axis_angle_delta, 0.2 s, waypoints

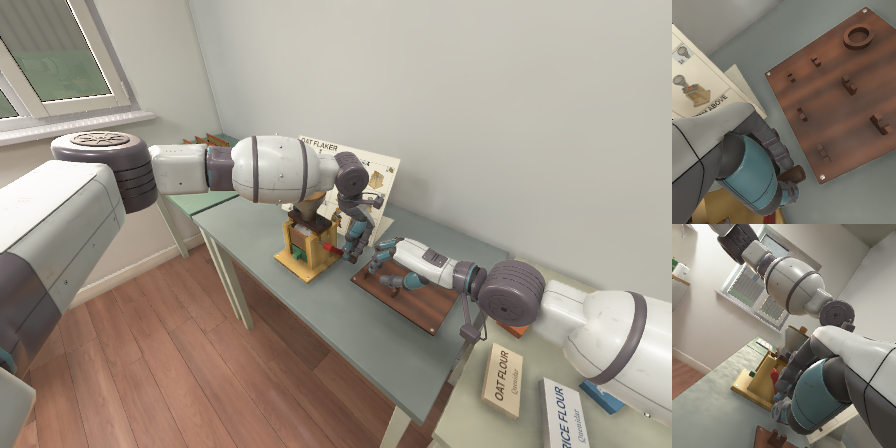R 629 83 127, 21 58 -79, 26 74 61, 14, tips 21 41 153, 30 75 155, 6 75 154. L 737 193 57, -43 14 -89, -85 25 45, 18, tips 23 -35 153, 30 -72 155, 6 -75 154. Base. Head 22 37. Camera 219 32 572, 74 30 -60, 37 -93 0

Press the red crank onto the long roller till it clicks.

right position: 0.0 0.1 0.0; gripper: 3.3; thumb: 0.0 -1.1 0.0; index: 0.0 1.1 0.0; middle: 0.0 1.1 0.0
left position: -1.5 0.6 -1.4; rotation: -0.26 -0.97 0.00 2.5; gripper: 1.9; thumb: 0.0 -0.1 0.0; index: 0.0 -0.1 0.0; middle: 0.0 -0.2 0.0
base: 0.0 0.0 0.0
head: -0.1 0.0
